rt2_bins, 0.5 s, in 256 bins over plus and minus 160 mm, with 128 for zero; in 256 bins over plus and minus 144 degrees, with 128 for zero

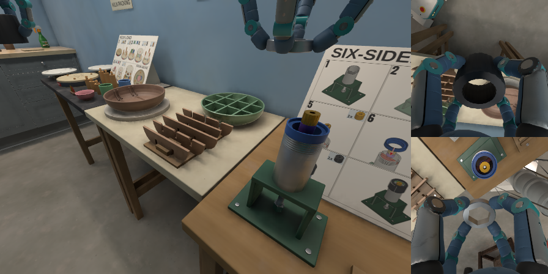R 322 -158 285, -1 0 -100, -66 76 1, 37, tips 0 -26 123, 25 0 123, 0 25 123, -25 0 122. L 592 220 292, -1 0 -100, 2 100 0, 51, tips 0 32 122, 32 0 122, 0 -33 122, -32 0 122. Base. Head -16 32. Camera 161 -25 290, 81 -23 -53, -28 -96 0

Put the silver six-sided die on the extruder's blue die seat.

0 128 127 128 128 128 128 209 128 128 128 128 128 128 128 128 128 128 128 128 129 127 128 128 128 128 181 128 128 128 128 128 128 128 128 128 128 128 128 118 139 116 128 128
